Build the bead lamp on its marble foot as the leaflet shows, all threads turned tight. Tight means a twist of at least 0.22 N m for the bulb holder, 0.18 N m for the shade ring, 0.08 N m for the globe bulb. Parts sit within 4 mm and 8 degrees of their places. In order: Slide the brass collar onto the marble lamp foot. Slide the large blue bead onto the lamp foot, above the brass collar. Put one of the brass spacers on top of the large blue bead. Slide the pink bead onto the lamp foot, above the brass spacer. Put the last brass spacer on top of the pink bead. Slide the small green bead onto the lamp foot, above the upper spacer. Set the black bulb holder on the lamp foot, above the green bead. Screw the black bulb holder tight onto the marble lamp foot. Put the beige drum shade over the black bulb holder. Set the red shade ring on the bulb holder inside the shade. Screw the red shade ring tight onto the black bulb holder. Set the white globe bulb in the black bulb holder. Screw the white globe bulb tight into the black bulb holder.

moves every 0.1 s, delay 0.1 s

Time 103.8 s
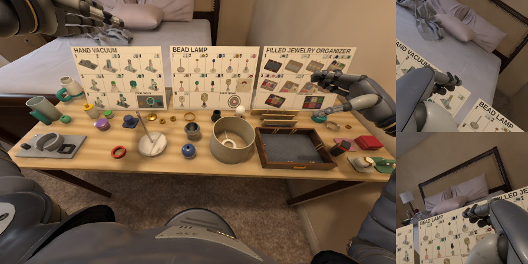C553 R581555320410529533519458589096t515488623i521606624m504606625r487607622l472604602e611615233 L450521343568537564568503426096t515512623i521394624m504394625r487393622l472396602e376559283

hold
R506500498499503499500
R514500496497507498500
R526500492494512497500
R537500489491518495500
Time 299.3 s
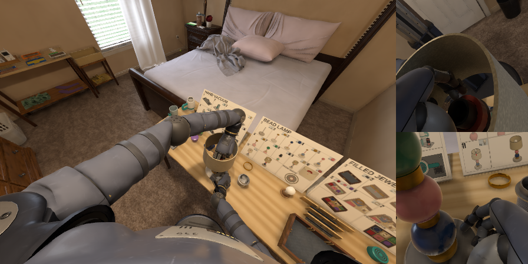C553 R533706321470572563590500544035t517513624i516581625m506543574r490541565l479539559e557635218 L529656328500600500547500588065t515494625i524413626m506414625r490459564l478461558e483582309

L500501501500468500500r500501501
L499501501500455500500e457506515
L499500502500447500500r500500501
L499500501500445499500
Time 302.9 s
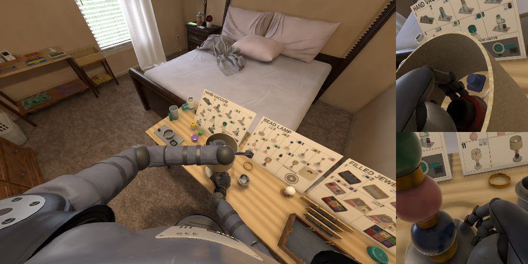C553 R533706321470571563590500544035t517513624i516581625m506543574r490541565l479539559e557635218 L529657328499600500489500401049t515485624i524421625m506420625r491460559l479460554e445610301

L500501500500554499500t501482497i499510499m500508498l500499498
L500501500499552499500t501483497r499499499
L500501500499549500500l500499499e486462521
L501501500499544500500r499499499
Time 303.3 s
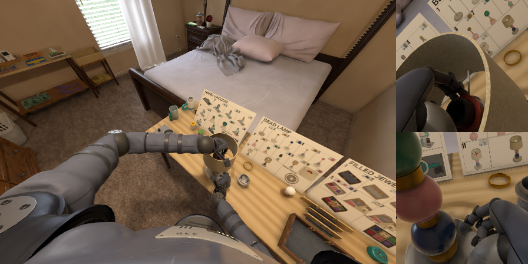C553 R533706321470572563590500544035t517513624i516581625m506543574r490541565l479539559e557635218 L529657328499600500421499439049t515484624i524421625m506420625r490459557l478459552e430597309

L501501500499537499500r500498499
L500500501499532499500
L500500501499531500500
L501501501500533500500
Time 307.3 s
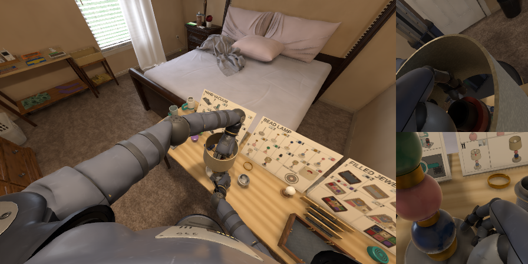C553 R533706321470572563590499544036t517512624i516582625m506543574r490541565l479539559e557635218 L529657328500600500547500588066t516494624i523414625m506414625r490459560l478460555e483582309

Ll500500502
hold
Lr500500502
Lr500499501
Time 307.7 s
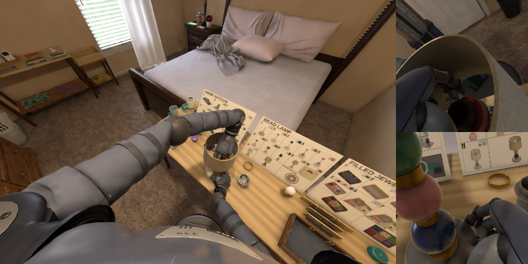C553 R533706321470572563590499544036t517512624i516582625m506543574r490541565l479539559e557635218 L529657328500600500547500588065t515494625i523413625m506414625r490461565l478460558e483582309

Lr500499501l501501501
Lr500499501
hold
L500501502
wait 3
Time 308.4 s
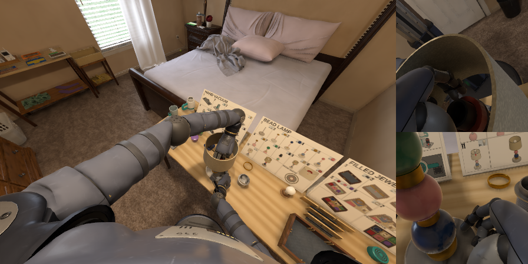C553 R533706321470572563590499544036t517512624i516582625m506543574r490541565l479539559e557635218 L529657328500600500547500588065t515494625i523413625m506414625r490460566l479461559e484582309

R500499499
R501494497
R505491491
R509490483t500498500i500501500m500500501r500499501l500500501
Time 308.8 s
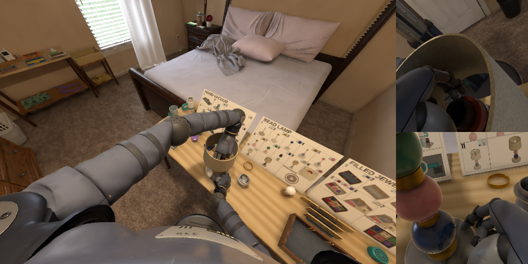C553 R533705320470572562590500544038t516511624i515583625m506543574r490541565l479539559e557635216 L529657328500600500547500588065t515494625i523413625m506414625r490460566l479461559e483582309

R509493481
R507495485
R504497493t499500500
hold
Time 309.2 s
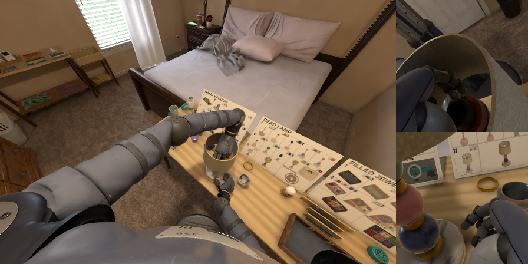C553 R536701314469572562590500544040t516509624i515584625m506543574r490540566l479539560e561634208 L529657328500600500547500588065t515494625i523413625m506414625r490460566l479461559e483582309

hold
hold
hold
R500500499t500498501i501503501m500500504
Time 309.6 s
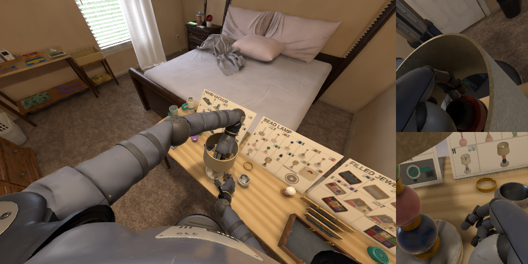C553 R537701313469572562590500544039t515509624i515584625m506543574r490540566l479539560e561634207 L529657328500600500547500588065t515494625i523413625m506414625r490460566l479461559e483582309

Rt500491501i503511501m499503520
Rt500484500i505514501m499525542
Rt501484499i506517498m500548543
Rt500487498i506510498m501557527
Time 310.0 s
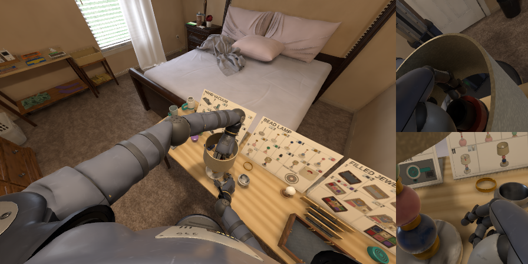C553 R536701313469572562590500544056t515500625i518595626m505548598r490540566l479539560e561634207 L529657328500600500547500588065t515494625i523413625m506414625r490460566l479461559e483582309

hold
Ri502503499m501519500
Rm500506500
R501499500t500504501i500496500m500495500 L500499500
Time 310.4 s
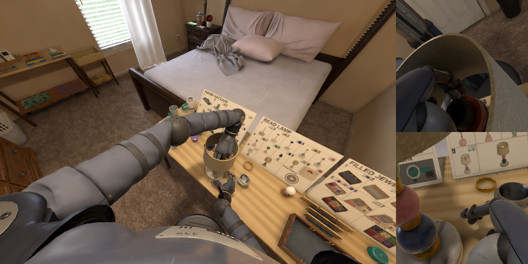C553 R536701313469572562590500544096t515488623i524604625m506604625r490540566l479539560e561634207 L529657328500600500547500588065t515494625i523413625m506414625r490460566l479461559e483582309

R506495498498499499500t500512501i500488500m500487500 L500494500500498500500
R513489495495498498500t500514501i500490500e516497494 L500487500500495500500
R515475491492498497500t500513500i500493499m500488500e526495491 L500477500500491500500e484487513
R513462488490497496500t500511500i500491499m500489500e527493489 L500468500500488500500
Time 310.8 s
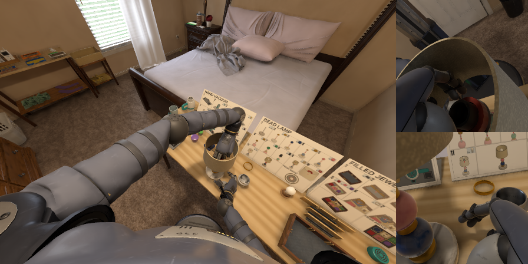C553 R539699312470575559589500545080t515499624i524592626m506594625r490540566l479539560e565633206 L529654328500600500544500590065t515494625i523413625m506414625r490460566l479461559e482581310

R508454487488495495500t500505500i500497500m500496500e522494489 L499462500500486500500
R503450487488495495500t500504500i500499500m500498500e517495494 L498458500500485500500
R501449487488495495500i500499500m500499500e512497499 L496457501500486500500
R503450488487494494500t501510500i500494500m500494500r500501499l500500499e509499505 L490460502499488500500
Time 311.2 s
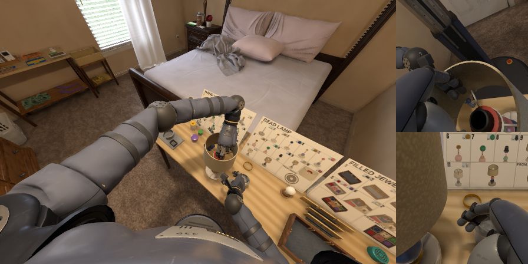C553 R543681306472585545587502550064t515508624i524588626m506586625r490540566l479539560e574631202 L528638328500600501525499597065t515494625i523413625m506414625r490460566l479461559e471574317

R511453489485493492500t500501500i500498500m500498500r500500501l501500500e510502514 L474472505499492500500
R519459491483492491500t500504500i500498500m500497500r499500500e513502520 L458484508499496499500
R531476496484492490500t500496500m500501500r500500501e520499521 L450493510499499498500
R542495501486492489500e528494517 L448497510498500497500
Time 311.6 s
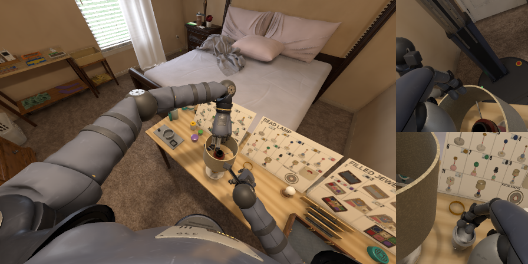C553 R548661300478595523581505558056t515512624i524584626m506583625r490540566l479539560e579631206 L518625330501600500512500599065t515494625i523413625m506414625r490460566l479461559e455568322

R548509503489494490500e531490510 L448500509499500497500
R549516504492495492500t500499500e530488504 L450501508
R548520503494496494500e528487499 L452501506500501502500
R548520502495497495500e526486497 L455501505500502504500
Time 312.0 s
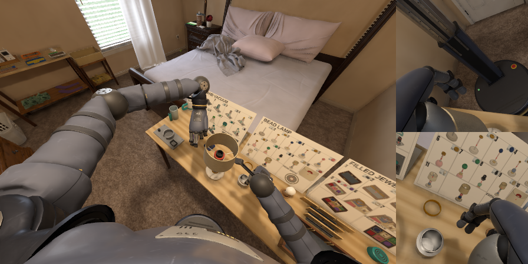C553 R568663300491600504576504565058t515510624i524584625m506583625r491540566l479539560e592627211 L496625334505600500512500599065t515494625i523413625m506414625r490460566l479461559e434567321

R548519502497498495500e525485495 L465501505500501504500
R548517501498499496500e524484494 L477500504
R549515498498499497500e523483493 L490499502
R551512497e522482491 L498500500
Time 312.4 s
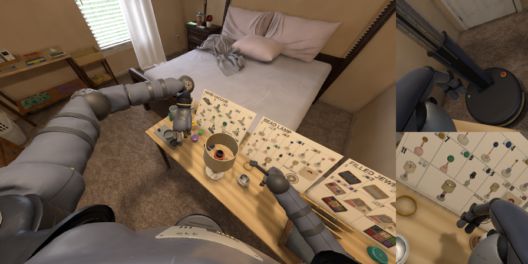C553 R590672301498600498574503567059t515510624i524584625m506583625r491540566l479539560e603621209 L480625336501600500513500599065t515494625i523413625m506414625r490460566l479461559e423566319

R551509495500500498500e521481490
R550508493501501498500e520481490
R550508492
R549511491501502500500
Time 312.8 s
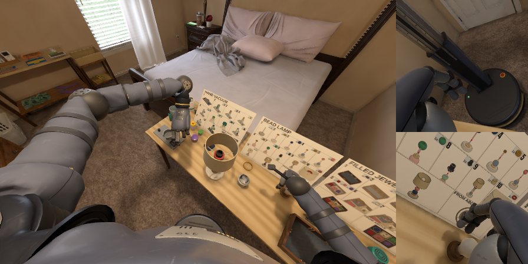C553 R611676299501600498574501568059t515510624i524584625m506583625r491540566l479539560e612612206 L479625336500600500514500599065t515494625i523413625m506414625r490460566l479461559e422566319

R543518491502502500500
R535525492
R521524495501501500500
R508519498
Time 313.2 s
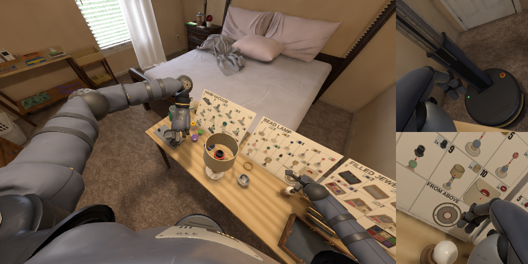C553 R630684295500600499575500566059t515510624i524584625m506583625r491540566l479539560e616608203 L479625336500600500514500599065t515494625i523413625m506414625r490460566l479461559e423566319

R501510499
R499503500
hold
hold
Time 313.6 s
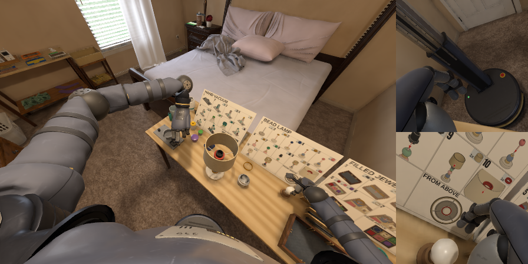C553 R633689295500600500575500566059t515510624i524584625m506583625r491540566l479539560e615610204 L479625336500600500514500599065t515494625i523413625m506414625r490460566l479461559e423566319

hold
hold
hold
L500499499
hold
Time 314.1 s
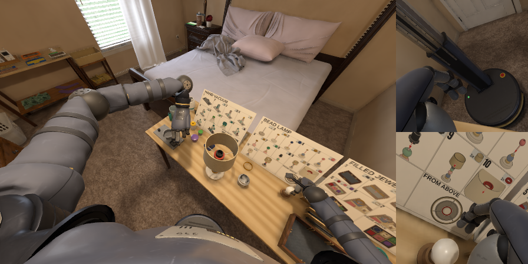C553 R633689295500600500576500566059t515510624i524584625m506583625r491540566l479539560e614610204 L479625336500600500514500599065t515494625i523413625m506414625r490460566l479461559e423566319

hold
hold
R500507500
R500514499
R500518499
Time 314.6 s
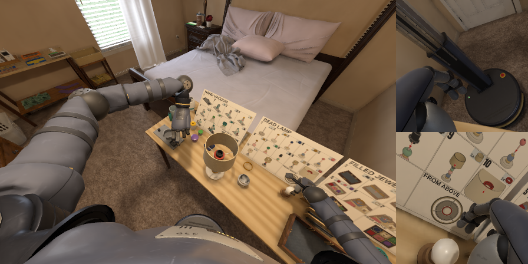C553 R632690295500600500575500566059t515510624i524584625m506583625r491540566l479539560e614610204 L480625336500600500514500599065t515494625i523413625m506414625r490460566l479461559e423566319

R500518500e495506505
R499515500
R500510500
hold
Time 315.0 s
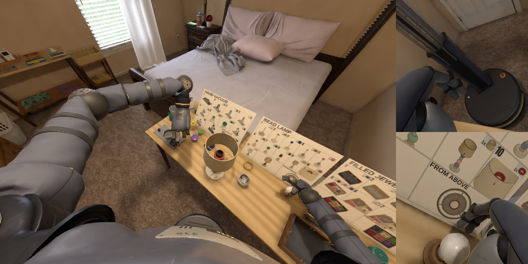C553 R633698295500600500575500566059t515510624i524584625m506583625r491540566l479539560e611613206 L480625336500600500514500599065t515494625i523413625m506414625r490460566l479461559e423566319

hold
hold
R500500500t500509500i500492500m500492500
Rt500512500i500488500m500488500
Rt500512500i500489500m500489500
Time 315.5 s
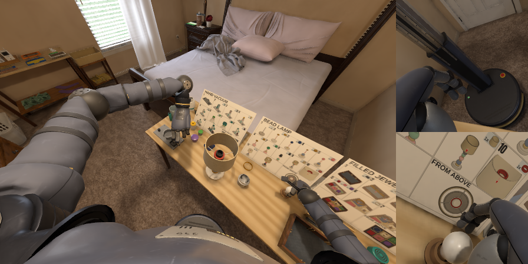C553 R633699295500600500576500566055t515512624i524582626m506582625r491540566l479539560e611614206 L480625336500600500514500599065t515494625i523413625m506414625r490460566l479461559e423566319

Rt500503500i500499500m500499500r500500499
Rt500507499i500498499m500499499r499500498l500500498
Rt501511498i499496499m500497499r500500497l500500497
Rm500495498r500500497
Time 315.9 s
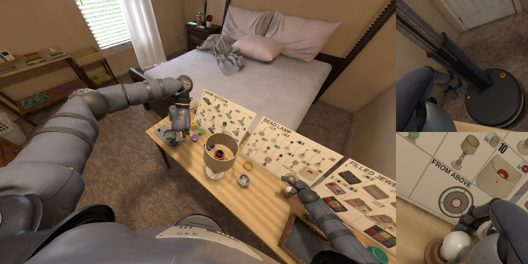C553 R633699295500600500576500566041t515519625i524575626m506575625r490540565l479539559e611614206 L480625336500600500514500599065t515494625i523413625m506414625r490460566l479461559e423566319

Rt501511498i499493499m500493498r500500497l501500497
Rr500500497
Rr500500497l501501498
Rm500494499r500500497l500500498
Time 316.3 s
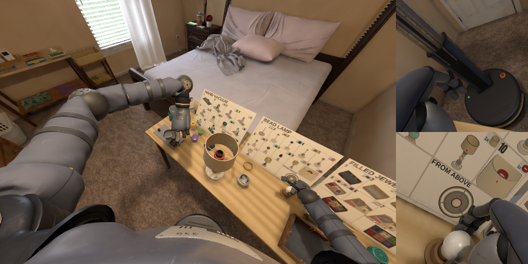C553 R633699295500600500576500566039t515520624i523574625m506574625r490540561l479539555e611614206 L479625336500600500514500599065t515494625i523413625m506414625r490460566l479461559e423566319

hold
Rr500501497l500500498
R500496500
R500492500
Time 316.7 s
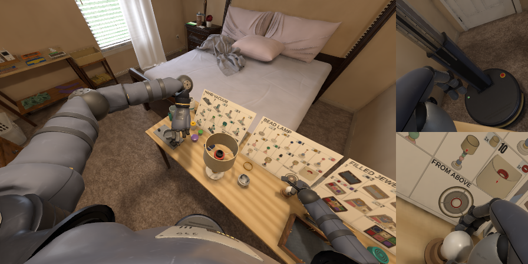C553 R633699295500600500576500566039t515520624i523574625m506574625r491540558l479539553e611614206 L480625336500600500514500599065t515494625i523413625m506414625r490460566l479461559e423566319

R500491499r499501499l500501499
R499490499
R500485500
R500479501r500502499l500501499
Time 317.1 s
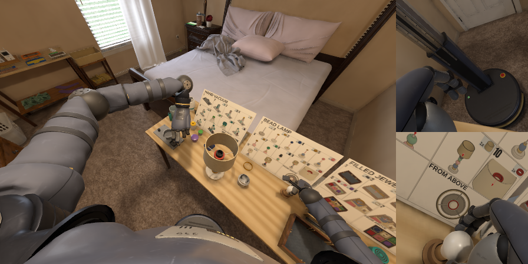C553 R632695295500600500576500566039t515520624i523574625m506574625r490541557l479540552e612612205 L480625336500600500514500599065t515494625i523413625m506414625r490460566l479461559e423566319

R500470500
R499460500
R496452502500499501500e521474494
R494449503500498501500e522471496
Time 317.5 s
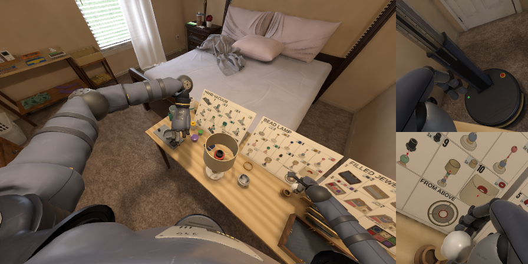C553 R632682295500600500576500566039t515520624i523574625m506574625r490543556l478541551e617606202 L479625336500600500514500599065t515494625i523413625m506414625r490460566l479461559e423566319

R491449504500497500500e519473499
R486451506500495500500e516476502
R480453509499493500500e515479506
R475456512499492500500e512485511 L499500500
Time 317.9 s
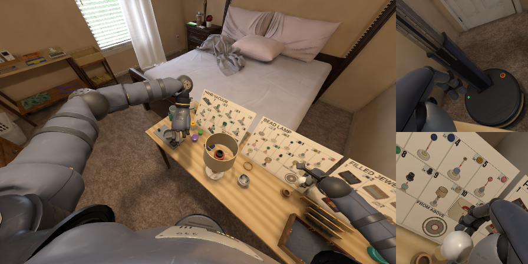C553 R628661297500600501572499569039t515520624i523574625m506574625r490543556l478541551e625595201 L479625336500600500514500599065t515494625i523413625m506414625r490460566l479461559e423566319

R469462515500491500500e509492515
R463468516500489501500
R459473517500487501500
R457476517500486500500
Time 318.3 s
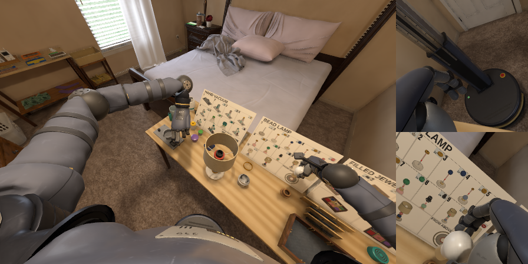C553 R615644303500600500562500578039t515520624i523574625m506574625r490543556l478541551e629591207 L479625336500600500514500599065t515494625i523413625m506414625r490460566l479461559e423566319

R456476516500486500500
R456475515500487500500
R457474515500487500500
R457474514500487501500
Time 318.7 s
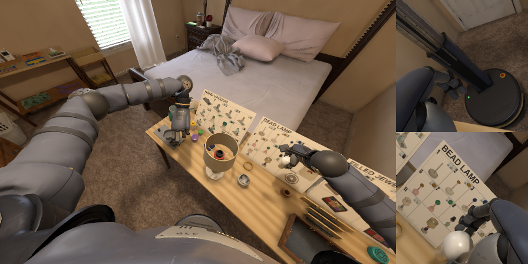C553 R596633309501600500545500589039t515520624i523574625m506574625r490543556l478541551e627598219 L479625336500600500514500599065t515494625i523413625m506414625r490460566l479461559e422566319

R457474513500488501500
R456473512500488500500
R456474512500489500500
R455476512500489500500
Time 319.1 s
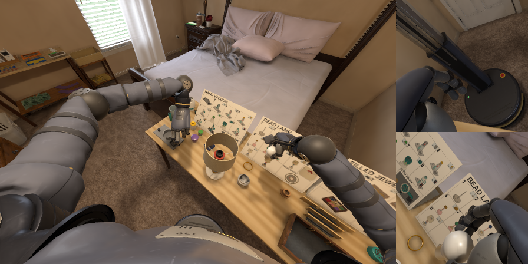C553 R577621315500600500527500596039t515520624i523574625m506574625r490543556l478541551e621604236 L479625336500600500514500599065t515494625i523413625m506414625r490460566l479461559e422566319

R453480513500490501500
R452484513500491501500
R451492513500492500500
R451501514500494500500
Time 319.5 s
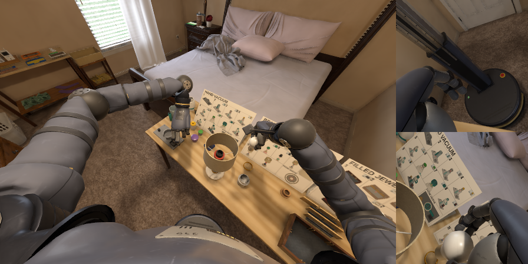C553 R557612320500600500512500599039t515520624i523574625m506574625r490543556l478541551e609608257 L479625336500600500514500599065t515494625i523413625m506414625r490460566l479461559e423566319

R453512513
R458522512500498501500
R466532510501499501500e480510503
R475537508
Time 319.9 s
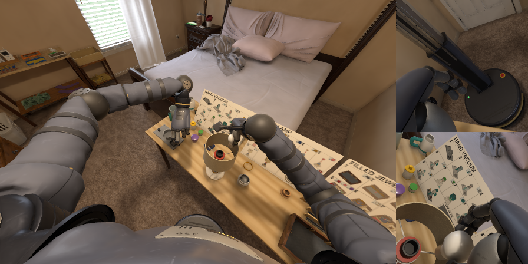C553 R537617326500600500506500600039t515520624i523574625m506574625r490543556l478541551e595612268 L479625336500600500514500599065t515494625i523413625m506414625r490460566l479461559e423566319

R487531504501501500500
R495522501
R499512500
hold
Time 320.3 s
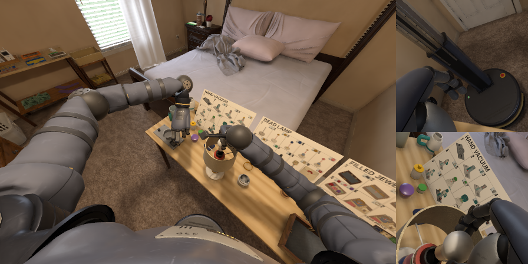C553 R529630328500600501507499600039t515520624i523574625m506574625r490543556l478541551e591615266 L479625336500600500514500599065t515494625i523413625m506414625r490460566l479461559e423566319

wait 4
R500499499
hold
hold
hold
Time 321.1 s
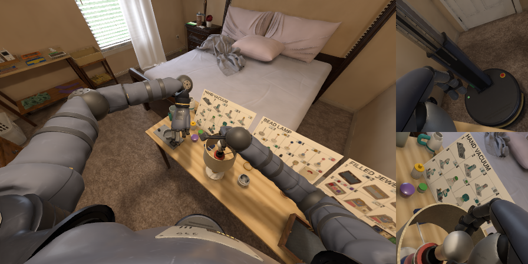C553 R529631328500600501507499600039t515520624i523574625m506574625r490543556l478541551e591616265 L479625336500600500514500599065t515494625i523413625m506414625r490460566l479461559e423566319

R500504499
R500509499
R500511499
R500510499
R500509499
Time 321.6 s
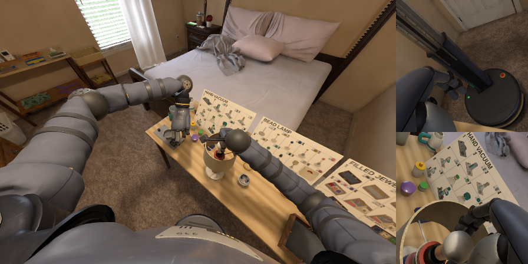C553 R529634328500600501507499600039t515520624i523574625m506574625r490543556l478541551e591617264 L479625336500600500514500599065t515494625i523413625m506414625r490460566l479461559e423566319

R500508500
R500507500
R500507500
R500507500
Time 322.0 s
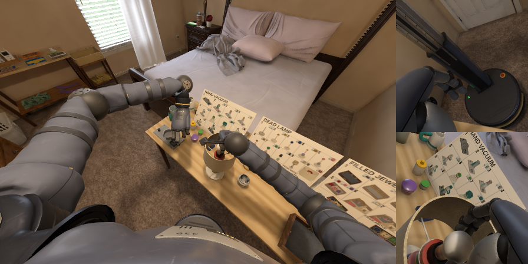C553 R529638328500600501507499600039t515520624i523574625m506574625r490543556l478541551e591618262 L479625336500600500514500599065t515494625i523413625m506414625r490460566l479461559e423566319

R500507500
hold
R500501499
hold
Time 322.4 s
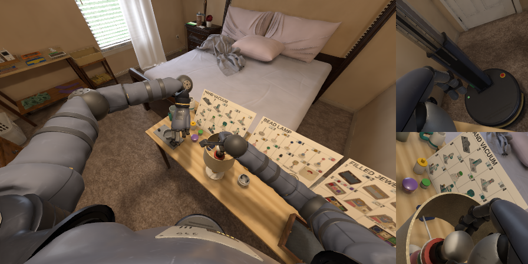C553 R529640328500600501507499600039t515520624i523574625m506574625r490543556l478541551e591618261 L479625336500600500514500599065t515494625i523413625m506414625r490460566l479461559e423566319

hold
Li500499500
Lt499504501i498494501m499511498
Lt500511500i495488500m499533480
Lt500515499i494487500m500539461
Lt500514498i494489498m501528459
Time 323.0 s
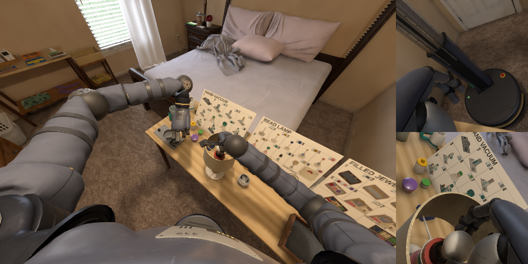C553 R529640328500600501507499600038t515520624i523574625m506574625r490543556l478541551e591618261 L479625336500600500514500599066t515499625i521406626m505429620r490460566l479461559e423566319

Li496493498
hold
Lm500500494
hold
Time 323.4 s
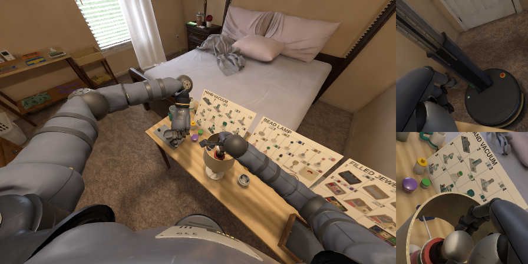C553 R529640328500600501507499600038t515520624i523574625m506574625r490543556l478541551e591618261 L479625336500600500514500599071t515512623i515395624m506457579r490460566l479461559e423566319

hold
R500501499500508500500 L504506499501493502500t500493502i500506502m500500499
R500501500500516500500t500513497i500493499m500493498 L507512498502485504500t500485502i500516502
R500501500499524500500t500514497e477507506 L509514497503480503500t500485501i500516501
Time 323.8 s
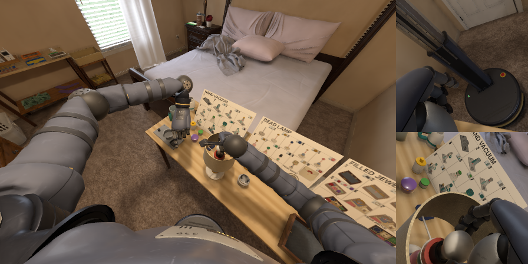C553 R529640328500600501512499599038t515520624i524574625m506574625r490543556l478541551e590619261 L480626336499600500510500600070t515511623i515396624m506457575r490460566l479461559e423566319

R500501500499529500500 L509512496505477502500t500489500i500511500
R500501500500527500500 L507509498507477502500t500492499i500502499
R500500499500521499500t501510498i499495499m500495499 L505507502508478503500t500496500i500504500
R500500499500511499500t501503500i500498500m500498500 L504509507507478506500i500502500
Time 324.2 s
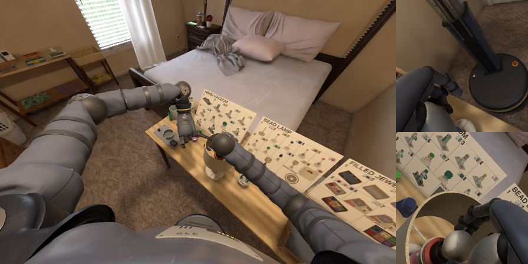C553 R529640328500600500547500588038t514521624i524573625m506574625r490543556l478541551e580622263 L483631335493600506477493597045t515494625i515412625m506457575r490460566l479461559e420569317

R500500500500504500500t500499500i500501500m500501500 L504512510504478508500t500493500i500508500m500500498r500500499l500500499
Rt500497500i500502500m500502500 L504514511502478509500t500498500i500502500m500500499r499500500l500500501e508500503
R500500500500498500500t500497500i500503500m500503500 L503515513500478510500t500493500i500507500m500500498r500500498l500500499
R500500500500488500500t500496500i500504500m500504500 L502515514499478509500t500502500i500498500m500500501r500500501l500500501
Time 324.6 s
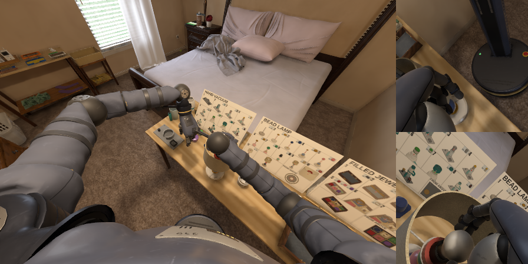C553 R529640328500600500556500583041t514519624i525575625m506576625r490543556l478541551e576623263 L484636339479597508448482584036t515489625i515418625m506457573r490460566l479461559e420570317

R500500500500476500500t500495500i500505500m500504500r500498504l500500503 L502516513497478509500i500497500
R501499500500463500500i499503500m500503500r500499504l500499503e541488494 L503517512496478509500r500500501
R501499500500453500500t501497500r500498507l501498506 L504517512496479508500
R502499500500449501500l500499504 L505517512495479507500
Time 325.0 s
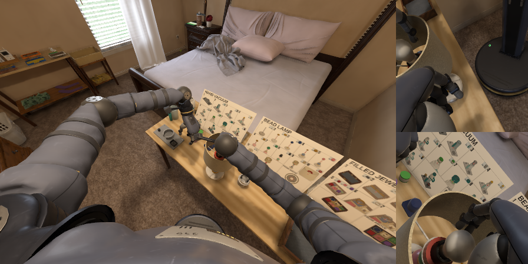C553 R529640328501600500526500597051t514514624i524580625m506580625r490542559l478541553e586620262 L485643344465593494426476563039t515490625i515416625m506457574r490460566l479461560e427573319

R501499499500449501500r500500503 L504519511494478506500
R500498500500449501500r500500502l500500502 L503519510493477505500
R499499500499448501500r500500502 L503519509493477504500
R500499501499448501500 L504520508493478503500
